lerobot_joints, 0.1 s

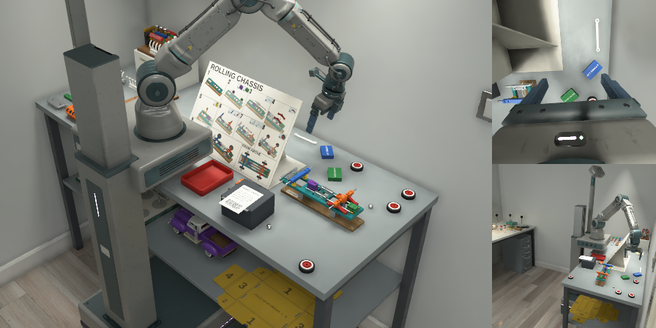R joints 36 42 -14 93 23 60 28, 451 -339 159, 0 27 -96, 100 1 1, 105. Torso joints 579. Base. Camera -931 -1278 1134, 61 56 -57, 68 -74 0
{"j1.pos": 36.2, "j2.pos": 42.1, "j3.pos": -13.6, "j4.pos": 92.6, "j5.pos": 22.9, "j6.pos": 59.9, "j7.pos": 28.4, "grip.pos": 95, "t1.pos": 579.4, "forward.pos": 0.0, "left.pos": 0.0, "turn_left.pos": 0.0}

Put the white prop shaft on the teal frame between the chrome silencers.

{"j1.pos": 27.4, "j2.pos": 41.7, "j3.pos": -14.6, "j4.pos": 98.1, "j5.pos": 21.8, "j6.pos": 48.5, "j7.pos": 34.7, "grip.pos": 95, "t1.pos": 579.3, "forward.pos": 0.0, "left.pos": 0.0, "turn_left.pos": 0.0}
